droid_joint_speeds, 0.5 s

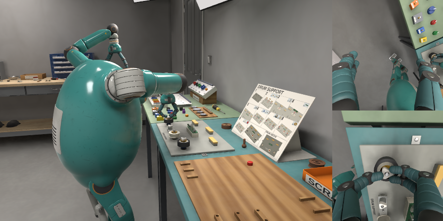R joints 97 -1 -72 56 -99 87 -87, 431 183 52, 4 0 -100, 95 -30 4, 10, tips 0 -17 129, 12 11 131, -12 10 131. L joints 103 124 -68 101 -68 114 -44, 249 542 348, 5 2 -100, 65 -76 2, 126, tips 0 75 145, 12 -74 147, -12 -74 147. Torso joints 482. Base. Camera -327 -1130 469, 48 85 -24, 87 -50 -2

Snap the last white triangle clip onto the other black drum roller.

[0.00, -0.01, 0.00, -0.02, 0.00, 0.00, -0.02, 0.78, 0.000, -0.062, 0.041, 0.000, 0.070, 0.031, 0.000, 0.070, 0.030, -0.01, -0.01, -0.01, 0.00, 0.00, -0.01, 0.00, 0.00, 0.000, 0.000, 0.000, 0.000, 0.000, 0.000, 0.000, 0.000, 0.000, 0.001, 0.000, 0.000, 0.000]
